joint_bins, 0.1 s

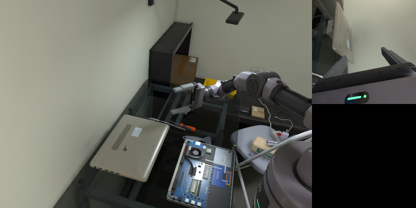R joints 56 91 39 40 122 -84, 551 -319 168, 71 71 0, 0 0 100, 110. Torso joints 141. Camera 377 641 818, 22 -79 -57, -95 -30 6

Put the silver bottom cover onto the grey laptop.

128 128 128 128 128 128 255 122
